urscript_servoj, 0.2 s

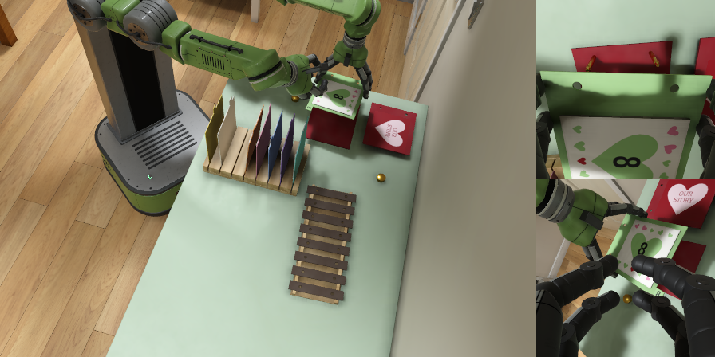R joints -22 41 46 16 80 -105 95, 608 210 256, -8 76 -65, 78 -35 -51, 11, tips 19 -13 146, 18 13 146, -18 14 147, -18 -14 147. L joints 22 10 75 15 45 -119 -129, 571 371 104, 7 -6 -100, 85 52 2, 126, tips 18 74 146, 18 -74 146, -18 -75 146, -18 74 146. Torso joints 684. Base. Camera 1210 -461 1219, -39 35 -85, 60 80 6
servoj([-0.3791, 0.7217, 0.7948, 0.2724, 1.3999, -1.8272, 1.6511]) # right
rq_move(234) # right
set_thumb([0.019, -0.013, 0.146]) # right
set_index([0.018, 0.013, 0.146]) # right
set_middle([-0.018, 0.014, 0.147]) # right
set_ring([-0.018, -0.014, 0.147]) # right
servoj([0.3806, 0.1718, 1.3008, 0.2562, 0.7912, -2.0793, -2.2545]) # left
rq_move(0) # left
set_thumb([0.018, 0.074, 0.146]) # left
set_index([0.018, -0.074, 0.146]) # left
set_middle([-0.018, -0.075, 0.146]) # left
set_ring([-0.018, 0.074, 0.146]) # left
set_torso([0.684])
set_base([0.000, 0.000, 0.0000])

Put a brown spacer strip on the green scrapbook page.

servoj([-0.3830, 0.7586, 0.7901, 0.2998, 1.2897, -1.9892, 1.4738]) # right
rq_move(231) # right
set_thumb([0.019, -0.013, 0.147]) # right
set_index([0.018, 0.014, 0.147]) # right
set_middle([-0.018, 0.015, 0.147]) # right
servoj([0.3196, 0.2391, 1.2261, 0.2131, 0.7022, -2.0590, -2.1304]) # left
rq_move(17) # left
set_thumb([0.018, 0.067, 0.148]) # left
set_index([0.018, -0.063, 0.150]) # left
set_middle([-0.018, -0.063, 0.150]) # left
set_ring([-0.018, 0.063, 0.150]) # left
set_base([0.000, 0.000, 0.0001])
